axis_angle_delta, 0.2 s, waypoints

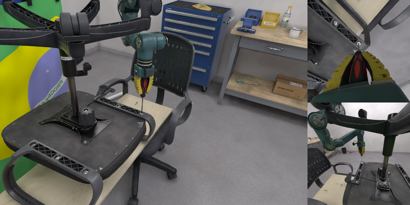R 114 -158 891, 2 -4 -100, 55 84 -2, 14. Base. Camera 529 -955 1425, -34 76 -55, 89 45 7

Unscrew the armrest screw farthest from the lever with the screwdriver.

position: 0.2 -0.3 -0.4; rotation: -0.04 -0.03 1.00 29.6; gripper: 0.4
base: 0.0 0.0 0.0
